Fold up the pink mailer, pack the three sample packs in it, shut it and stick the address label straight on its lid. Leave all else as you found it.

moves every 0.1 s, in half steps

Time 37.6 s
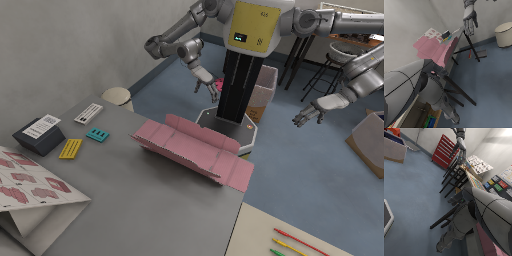C547 R531651448508599493576490436104t509490633i525612635m506613635r489613631e459635533 L635639395486599497597514521104t509510633i525388635m507387635r489387631e728558456

B478498514
B491499506
hold
hold
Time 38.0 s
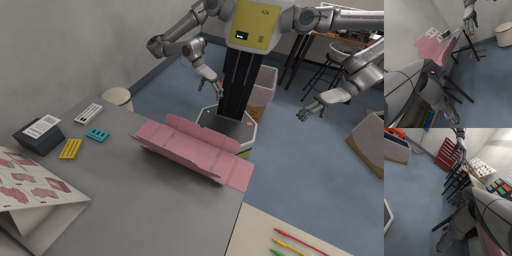C547 R537652453508599493579489439104t509490633i525612635m506613635r489613631e461635534 L642639404486599496596514524104t509510633i525388635m507387635r489387631e732559465

R499498504
hold
hold
hold
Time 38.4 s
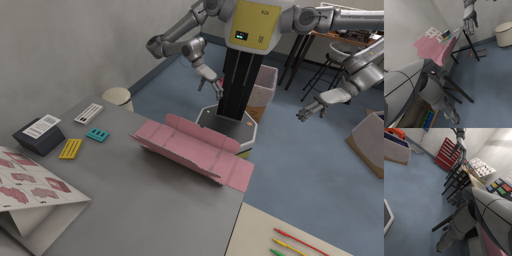C547 R537651454508599493579489439104t509490633i525612635m506613635r489613631e461635535 L643639404487599496596514524104t509510633i525388635m507387635r489387631e732558465

hold
hold
hold
R496496495499506498500t501504501i500498501m500498500r500497500 L485498492503496503500t500498500i500501500m500503500r500502500
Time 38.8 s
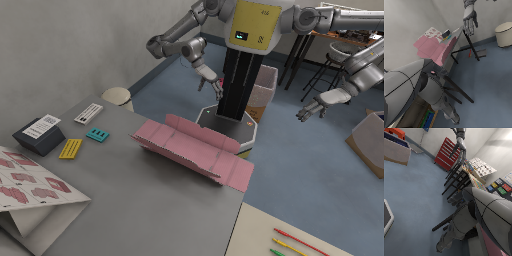C547 R537652453508599493579489439104t509490633i525612635m506613635r489613631e461635535 L642639404487599496596514524104t509510633i525388635m507387635r489387631e732558465

R493496481498514494500t501507501i500495501m500494500r500494500 L466498476508492506500t501495500i500505500m500506500r500505500
R488496466495522491500t502510500i500492500m500491500r500491500 L444498458513488509500t501491501i500507500m500509500r500509500
R485492454494530487500t502511500i500490500m500489500r500490500 L426498445518486511500t502490501i500507499m500511500r500510500
R484490451494534485500t502510500i500490499m500489500r500489500 L417498437518482513500m500511500r500511500
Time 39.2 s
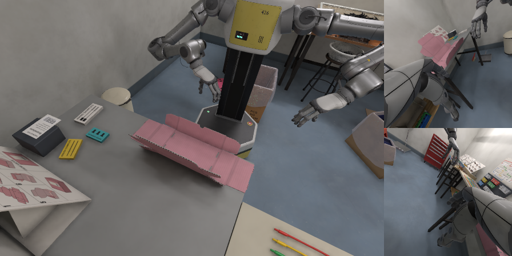C547 R535651448512599490570484430090t510499634i525605636m506606635r489606631e464639535 L633639397481598503593517532093t510504633i524396637m507394635r489394631e728571455

R482492451494534487500t502510500i500490500m500489500r500489500 L415496435518480513500i500505499m500511500r500511500
R482492451494534487500t502510500i500490500m500489500r500489500 L415496437519482515500t500498498i501507499m500511500r500511500
R484490451494534485500t502511500i500489500m500489500r500489500 L416498439519482515500t501495500i501509500m500511501r500511500e434552432
R486490450494534485500t502511500i500489500m500489500r500489500 L415498437518480513500t501491500i500510500m500510500r500510500
